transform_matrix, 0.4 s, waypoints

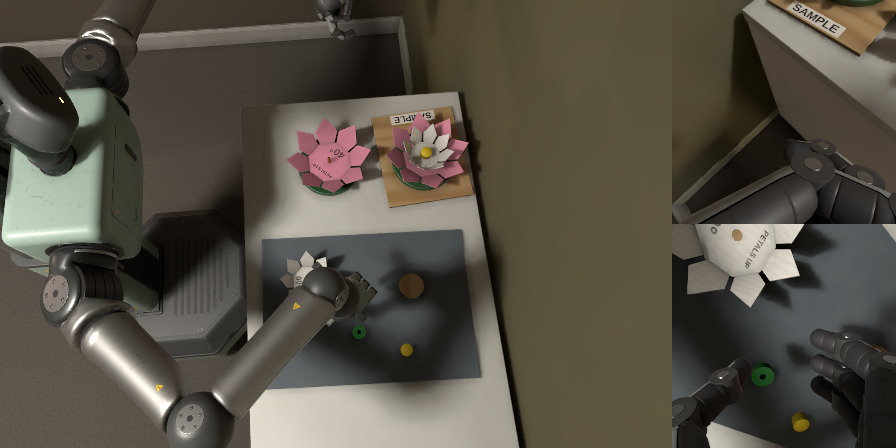R 560 -245 101, 11 12 -99, 77 62 16, 49, tips 0 -37 145, 23 30 146, 0 30 147, -23 30 147. L 639 462 109, 50 -41 -76, -73 -67 -13, 0, tips 0 8 133, 23 39 43, 0 15 56, -23 40 39. Base. Camera 518 -446 1291, 2 31 -95, 100 -9 0
right matrix: -0.630 0.768 0.112 0.560 0.776 0.619 0.119 -0.245 0.022 0.162 -0.987 0.101; gripper: 0.049; thumb: 0.000 -0.037 0.145; index: 0.023 0.030 0.146; middle: 0.000 0.030 0.147; ring: -0.023 0.030 0.147
left matrix: 0.459 -0.735 0.500 0.639 -0.625 -0.667 -0.407 0.462 0.632 -0.126 -0.764 0.109; gripper: 0.000; thumb: 0.000 0.008 0.133; index: 0.023 0.039 0.043; middle: 0.000 0.015 0.056; ring: -0.023 0.040 0.039
base: 0.000 0.000 0.000

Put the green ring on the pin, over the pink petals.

right matrix: -0.592 0.805 0.033 0.580 0.806 0.591 0.031 -0.304 0.006 0.045 -0.999 0.060; gripper: 0.046; thumb: 0.000 -0.033 0.145; index: 0.023 0.031 0.146; middle: 0.000 0.031 0.147; ring: -0.023 0.031 0.147
left matrix: 0.459 -0.735 0.500 0.639 -0.624 -0.667 -0.408 0.462 0.633 -0.125 -0.764 0.109; thumb: 0.000 0.003 0.132; index: 0.023 0.012 0.022; middle: 0.000 -0.002 0.024; ring: -0.023 0.005 0.019
